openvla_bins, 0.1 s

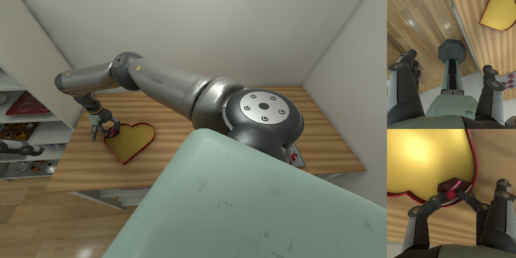R -431 3 774, -1 58 81, -90 35 -26, 21, tips 0 -20 145, 23 89 140, 0 19 147, -23 89 140. L -331 91 231, 0 58 81, 50 -70 51, 126, tips 0 76 145, 23 -74 147, 0 -74 147, -23 -74 147. Base. Head -60 54. Camera 1467, 0 -58 -81

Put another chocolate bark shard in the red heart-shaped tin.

130 124 123 128 128 128 46 128 127 128 128 129 127 128 129 128 128 129 127 128 128 128 128 128 128 255 128 128 128 128 128 128 128 128 128 128 128 128 128 128 128 128 128
